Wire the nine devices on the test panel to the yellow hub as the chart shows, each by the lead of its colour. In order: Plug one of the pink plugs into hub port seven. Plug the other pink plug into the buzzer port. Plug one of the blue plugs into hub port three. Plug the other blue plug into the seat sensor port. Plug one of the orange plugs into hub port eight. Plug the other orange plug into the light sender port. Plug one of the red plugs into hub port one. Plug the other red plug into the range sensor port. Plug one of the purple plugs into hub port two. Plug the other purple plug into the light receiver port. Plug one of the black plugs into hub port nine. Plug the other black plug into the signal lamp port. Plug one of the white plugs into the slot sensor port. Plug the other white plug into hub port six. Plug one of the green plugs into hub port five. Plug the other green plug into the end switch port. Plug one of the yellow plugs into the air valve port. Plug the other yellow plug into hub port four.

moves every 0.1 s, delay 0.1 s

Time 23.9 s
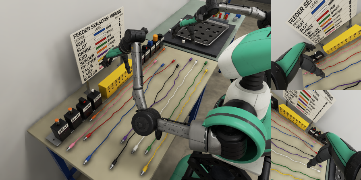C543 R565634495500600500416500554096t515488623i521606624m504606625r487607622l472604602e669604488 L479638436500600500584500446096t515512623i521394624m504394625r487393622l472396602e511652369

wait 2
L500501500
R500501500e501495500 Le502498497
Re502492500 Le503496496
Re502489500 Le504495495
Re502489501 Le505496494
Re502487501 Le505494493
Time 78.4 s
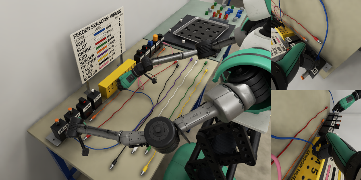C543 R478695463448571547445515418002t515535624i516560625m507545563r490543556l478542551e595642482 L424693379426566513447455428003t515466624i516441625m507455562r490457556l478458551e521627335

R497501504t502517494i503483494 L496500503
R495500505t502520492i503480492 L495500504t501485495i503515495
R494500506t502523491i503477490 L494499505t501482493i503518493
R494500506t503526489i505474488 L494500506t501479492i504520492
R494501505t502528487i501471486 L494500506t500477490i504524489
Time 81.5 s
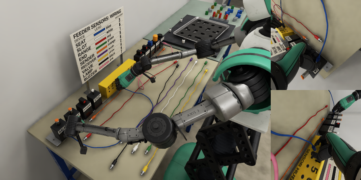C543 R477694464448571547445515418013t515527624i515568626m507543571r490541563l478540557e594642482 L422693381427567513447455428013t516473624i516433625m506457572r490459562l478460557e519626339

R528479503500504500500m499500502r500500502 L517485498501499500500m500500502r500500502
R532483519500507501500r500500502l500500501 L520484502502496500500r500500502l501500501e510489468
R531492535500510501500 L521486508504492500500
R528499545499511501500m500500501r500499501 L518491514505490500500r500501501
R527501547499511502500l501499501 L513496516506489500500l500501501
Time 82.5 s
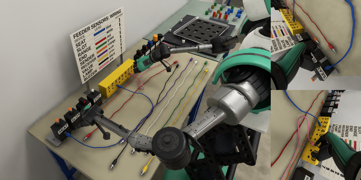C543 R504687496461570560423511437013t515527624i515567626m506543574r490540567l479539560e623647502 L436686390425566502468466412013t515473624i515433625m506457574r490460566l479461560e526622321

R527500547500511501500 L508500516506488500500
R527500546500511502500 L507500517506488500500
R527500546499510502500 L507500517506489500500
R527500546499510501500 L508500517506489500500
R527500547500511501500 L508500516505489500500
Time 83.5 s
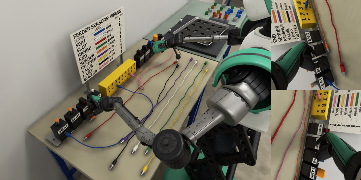C543 R534688545483570569405505471013t515527624i515567626m506543574r490540567l479539560e648639512 L443686407428568484507485401013t515473624i515433625m506457574r490460566l479461560e527630326

R528500547499511501500 L507503515506488500500e503515512
R527500547499511502500 L507507514505488500500
R527501546500511502500 L506512513505489500500
R523510539500511501500 L505519510505490500500
R518523531500512501500 L503523506504492500500
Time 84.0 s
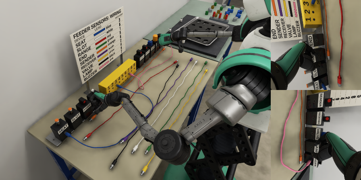C543 R549688570495571571401502490013t515527624i515567626m506543574r490540567l479539560e653635514 L447689414432570477528495404013t515473624i515433625m506457574r490460566l479461560e530639333

R510529518500510501500 L501521502503494500500
R503526506500507501500 L500514500
R499516500 L500508500
L500503500500499500500
hold
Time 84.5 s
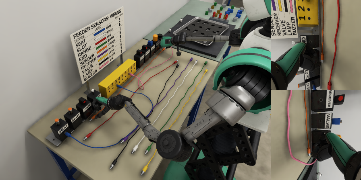C543 R554700579504571570400501505013t515527624i515567626m506543574r490540567l479539560e649641510 L447698416434571474536500407013t515473624i515433625m506457574r490460566l479461560e533645337

hold
hold
hold
hold
R500499499
hold
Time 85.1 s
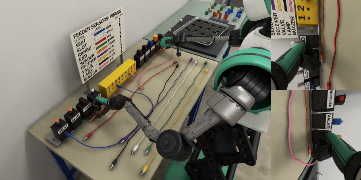C543 R554700579504571570400501505013t515527624i515567626m506543574r490540567l479539560e649641510 L447698416435571474537500407013t515473624i515433625m506457574r490460566l479461560e533645338

hold
R499503507i500498500
R499506513500500501500t500502500i500496499r500500499 Lt500498500i500502500
R499507512t500507499i501492498m500500498r500500498l500501498 L497502502t500496499i501504499m500500499l500500499
R500508507t500501500i500498500m500501500r500500499l500500499 L493504504500500501500t500499500i500502500m500499500
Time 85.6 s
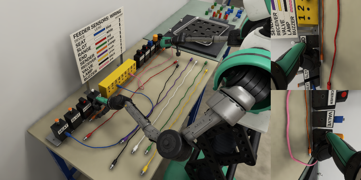C543 R553702582504571570400500505010t515528624i515564625m506543574r490540566l479539560e647641510 L447698416435571474537500407012t516472624i515434625m506457574r490460566l479461560e533645338

R499510503t500503499i500496499m500500499r500501499l500500499 L494506504t500497499i500503499
R499511501t500497501i499504501m500500501r500500501l500500501 L497507503t500494499i500506499m500500498r500499498l500499498
R500510500 L499510501t499500500i500501500m500500501r499500500l500500501
R500508501m500501502 L499512500t500497500i500503500m500500499r500500499l501500500
R501505502 L500511501t499504501i499496501m500500501r500500501l501500501
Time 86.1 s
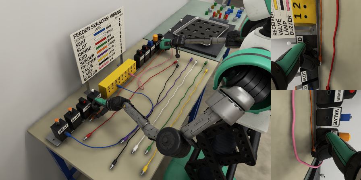C543 R553707583503571570400500505010t515529624i515564625m506543574r490540566l479539559e644643509 L445703417434571474537500407006t515468624i516438625m506457574r490460565l478461559e533647341

R501501503 L500508500500498500500t500503501
R503501505 L502507499500492500500i500497501r500500501
R502500504500501500500 L503503499500486500500t500502500i500498500
R502500502500507500500 L504501499500484500500i500499500
R502501499500514500500 L504500499500483500500
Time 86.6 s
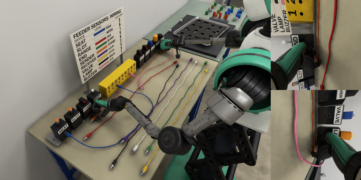C543 R555708584504571571400500506011t515528625i515565625m506543574r490540566l479539560e644643509 L446706416438571465549500413011t515471624i515435626m506456574r490460566l479461559e535650345

R502501498500518500500 L504500499500483500500i500501500
R502501498500519500500 L504501499500483500500
R503501497500519500500 L504501499499482500500
R503501497500519499500 L504501499499482500500
R502501499500519499500 L502501500499483500500
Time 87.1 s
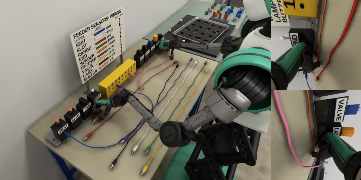C543 R557708583525571566407499536011t514529624i515566626m506544575r490540566l479539560e638649503 L448706415452571448574500432011t514471624i515434626m506456574r490460566l479461559e538654355

R501502500500518500500i500499500 L500502500500484500500
R500502499500511500500t502499500 L499501501500490500500
Lt501500501
hold
Rt502503500i501496500 Lt501498500i500504500
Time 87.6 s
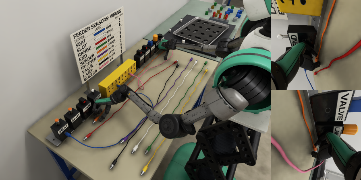C543 R557708583538571560416500554011t514529624i515566626m506544575r490540566l479539560e630651500 L449706415462571440585501447011t514471625i515435626m506456574r490460566l479461559e538654365

Rt502504500i501493500 Lt501495500i501506500
Rt501504500 Lt501494500
R500500500t501504500i501492499 L500500500t501494500i501507500
R499498499t501504500i501492499 L500497500500500499500t501494500i501507500
R496497493t501500500i501495499 L500493499t501496498i501505498
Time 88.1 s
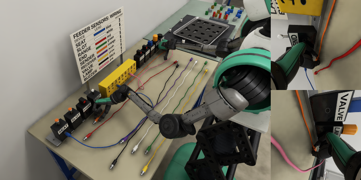C543 R557708583538571560416500554004t515533624i515560626m506544575r490540566l479539560e630651500 L449706415462571440585501447003t515466625i515439627m506457574r490460566l479461559e538654365

R491497486t501507498i501493498m500500499r500500499l500500499 L499488499t501489496i502511495m500500498r500500498l500500499
R489498481t501512496i502490496m500500497r500500497l500500497 L500484500t501488496m500500497r500500497l500500497
R489498482t500510497i501493497l501500497 L500481500t501490497i501508497m500500497
R493496489t500510497i501491497m500500497r500500497 L500483500m500500497r500500497l501500497
R497492496m500500497r500500497l501501498 L500487500m500500497r500500497
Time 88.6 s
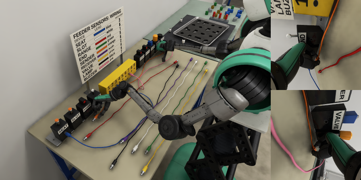C543 R553707575538571560416500554003t515533624i516558625m506544572r490540563l479539557e629653498 L449699415462571440585500447002t515466624i516440625m506456571r490460563l479461557e537654363

R500486499m500500497r500500497l500500498 L500493500m500500497r500500497l501499498
R501482500 L500497500m500500497r500500497l500500498
R501483500m500500497r500500497l500500498
R501487500 Lm500500497r500499497l500500498
R500492499
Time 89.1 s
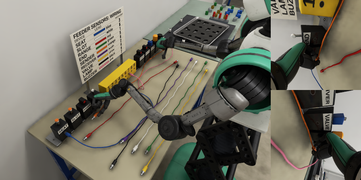C543 R553700575538571560416500554003t515533624i516558626m506544568r491540559l479540554e631652498 L449696415463571440585500447002t515465624i516440625m507456567r490460559l479461553e537653362

R500497500m500500497r499501498l500501498 Lm500500497l500499499
hold
Lm500499498r499499499l500499499
R501498499m500500498r500502499l500501499 L501498500
R503492497501497499500 L503492498499503500500
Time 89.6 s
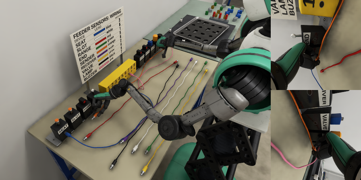C543 R553698575538571559416500554003t515533624i516558626m506545565r490541557l478541552e631652499 L449696415463571440585500447002t515465624i516440625m507455563r490459557l479459552e537653362

R505485496501494499500 L506485497499506500500r500498499l500499500e498498483
R506479491500489499500 L513478500498511500500
R505477487500485498500 L519476507498515500500i502510497
R501483483500483498500t501510497r500501500 L525483519497517499500
R496491481500482498500t502512496i502488496 L528492531497518499500t501489496i502512496
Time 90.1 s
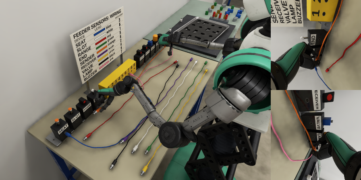C543 R554689571528569566408501538003t515533624i516558626m506545563r490542556l478542551e641651501 L455687417452569446574499432003t515465624i516440625m507455563r490457556l478458551e537653354

R493497480500481498500t502514496i503486496 L529497538497519499500t501490497i501510497
R492499480500481498500t502516495i503484494 L529498539497519499500t501491498i501509498
R492498479500482498500t502517494i503483493 L529498538497518499500
R492498479500482498500t502519493i502481492 L529498537498518499500
R492497480500481498500 L529498537498518499500t501491497i501509497
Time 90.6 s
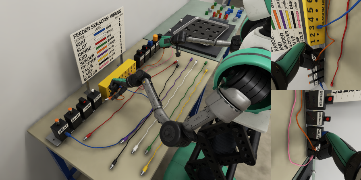C543 R550687561507568573400505506002t515534624i517558626m506545563r490543556l478542551e651648504 L470686437437567461547493412003t515465625i516440626m507455563r490457556l478458551e538654355

R492498481500481498500i503482493 L529497537497518499500t501490497i501510497
R492498482500482498500 L529497537497519499500t501491497i501509497
R492498481500482498500 L529498537498519499500t501490497i501509497e496497511
R492498481500482498500 L529498537498519499500t502488496i502511496
R492498481500482498500 L529498537497518500500t502486495i502513495
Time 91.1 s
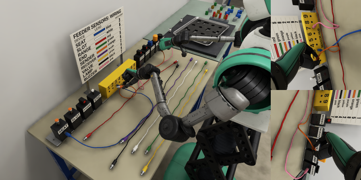C543 R545686550485568572404508472002t515534624i517558626m506545563r490543556l478542551e656642509 L485685457428567480515487402003t515465624i516441626m507455563r490457556l478458551e538654361

R492498481500481498500 L528497537497518500500t502484495i502515495
R492498482500481498500 L529497537498519499500t502483494i502517494
R493498482500482498500 L528498537498519499500t503481493i503518493
R492498482499482497500 L528498537497519499500
R491498483499482497500 L528497537497519499500
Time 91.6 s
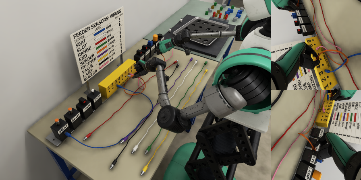C543 R540685540465568564419512443002t515534624i517558626m506545563r490543556l478542551e657634514 L499684478425566501482482403002t515465624i516441626m507455563r490457556l478458551e537652371

R490498487500482498500 L526497535498518499500
R488499491500482498500t504519494e488492506 L515499531498518499500
R486499497500482498500 L503500525497518499500
R486499502500486499500 L494501516498514499500
R489500504499491500500 L491501509499509499500
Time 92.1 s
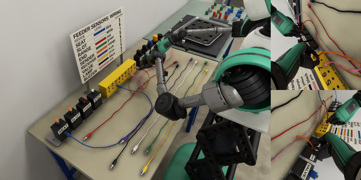C543 R533685535449570551442515420002t516534624i517558626m506545563r490543556l478542551e652630517 L507683495430568521452477415002t515465624i517441626m507455563r490457556l478458551e535646382

R494500503499495500500t503516494i501484494r500500499 L493500503500504499500
R498499501500498500500t502510497i500489497m500501499 Lt503487496i501513495l500500499
Rt502508497i500491497 Lt503492498i500508498
Li500508497
L500500500
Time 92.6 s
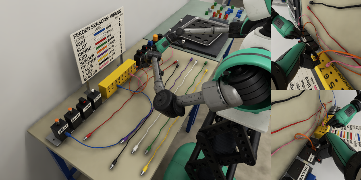C543 R531685536446570547447515417003t517534624i516558626m506545562r490543556l478542551e648631517 L505683496432569525448477418003t516465624i516440626m507455563r490457556l478458551e533644384

Ri501492497m500500501 Lt501491497
L499504500499501499500
L499512498498503496500
L498518499497504496500
Rt500509498 L496520500
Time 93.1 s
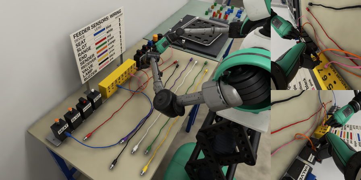C543 R531685536446570547447515417003t517534624i516558626m507545563r490543556l478542551e648631517 L505687496435571525445478420003t516465624i516440625m507455563r490457556l478458550e533644384

L496517502
L497514502
L497508502
L497504502
L497501502
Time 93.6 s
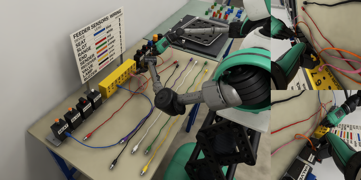C543 R531685536446570547447515417003t516534624i516559626m507545563r490543556l478542551e648631517 L503694497435572525444477421003t516465624i516440625m507455563r490457556l478458550e534644386

L496500502
L496499503
L496499503
Rt499509497i501491497 L497500502
Lt499491498l501500501
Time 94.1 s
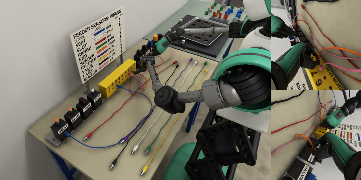C543 R531685536446570547447515417003t516534624i516559626m507545563r490543556l478542551e648631517 L501694498435572525444477421003t516465624i516440625m507455563r490457556l478458550e534643388

hold
Lt499490497i501510497
Lt500488496i502511497
L498500501t500482493i503518494m500500501
L496500501t502474489i505526489
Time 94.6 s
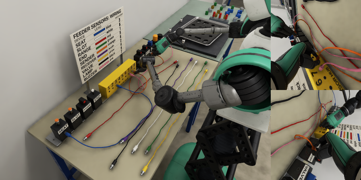C543 R531685536446570547447515417003t515534624i516558626m507545563r490543556l478542551e648631517 L501694498435572525444477421002t516465624i516440626m507455563r490457556l478458551e534643388

L494500502t502472487i506529486
L493500502t502471487i506530485
L493499503m500500499
L492499503
L491500503
